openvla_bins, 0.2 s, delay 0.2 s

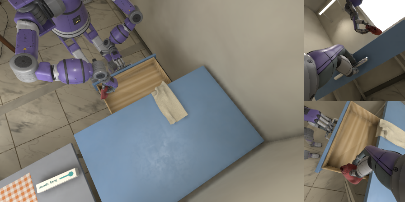R -274 -78 1027, -52 45 73, 81 -2 59, 9, tips 15 32 126, 21 55 126, 4 55 126, -13 48 122. L -225 -235 1248, 40 86 33, -32 -21 92, 4, tips 15 -37 124, 20 -57 125, 5 -56 124, -13 -58 122. Base. Camera 1785, 1 -36 -93

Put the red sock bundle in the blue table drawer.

135 131 160 125 116 131 0 128 128 128 128 128 128 128 128 128 128 128 128 124 116 117 131 127 128 90 128 126 129 129 129 128 128 127 129 128 130 128 128 128 128
